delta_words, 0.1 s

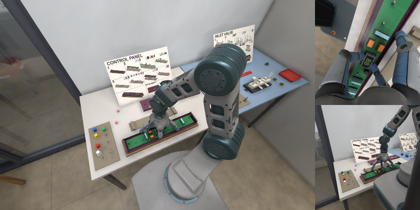R 10 705 363, 0 100 0, -7 0 100, 30, tips 0 -24 158, 102 0 153, 0 25 158, -104 0 153. Base. Head -23 52. Camera 759, 0 79 61, 100 0 0

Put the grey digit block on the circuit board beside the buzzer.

R right 0 open 9t500495500i509500495m500505499r492500495 B500500500 E501500
